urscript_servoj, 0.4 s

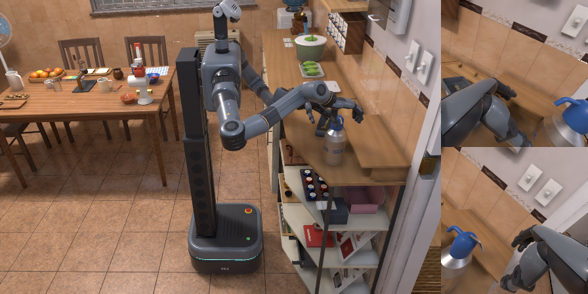R joints 5 78 1 130 58 -56 34, 560 -303 289, 25 6 -97, 94 21 26, 63, tips 17 7 124, 27 86 125, 6 86 125, -16 86 121. L joints 22 33 -65 119 -28 -67 143, 514 -50 161, 50 -71 -49, -82 -58 0, 90, tips 17 8 123, 28 -97 126, 6 -101 125, -17 -101 121. Torso joints 749. Base. Camera 183 -1582 1036, -9 82 -56, 100 7 -6
servoj([0.0806, 1.3654, 0.0171, 2.2683, 1.0089, -0.9799, 0.5979]) # right
rq_move(88) # right
set_thumb([0.017, 0.007, 0.124]) # right
set_index([0.027, 0.086, 0.125]) # right
set_middle([0.006, 0.086, 0.125]) # right
set_ring([-0.016, 0.086, 0.121]) # right
servoj([0.3897, 0.5673, -1.1264, 2.0740, -0.4859, -1.1621, 2.5032]) # left
rq_move(16) # left
set_thumb([0.017, 0.008, 0.123]) # left
set_index([0.028, -0.097, 0.126]) # left
set_middle([0.006, -0.101, 0.125]) # left
set_ring([-0.017, -0.101, 0.121]) # left
set_torso([0.749])
set_base([0.000, 0.000, 0.0000])

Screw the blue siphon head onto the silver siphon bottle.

halt
